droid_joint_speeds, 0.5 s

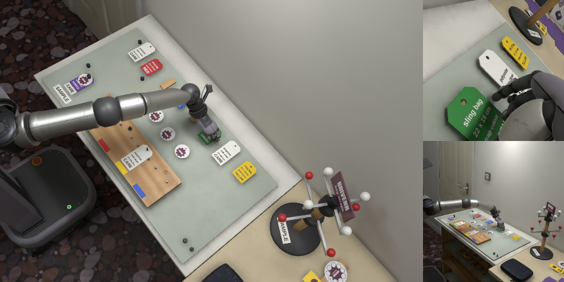R joints 103 28 24 40 105 63 -77, 628 -436 28, 11 -3 -99, 0 -100 3, 43, tips 13 2 104, 12 77 105, 5 37 63, -8 34 55. Torso joints 706. Base. Camera 117 -827 1314, 35 26 -90, 76 -64 11

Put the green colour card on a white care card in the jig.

[0.00, 0.00, 0.00, 0.01, 0.00, 0.00, 0.01, 0.56, 0.000, 0.011, 0.000, 0.002, -0.011, 0.000, 0.000, 0.000, 0.000, 0.000, 0.000, 0.000, 0.000, 0.000, 0.000, 0.000]
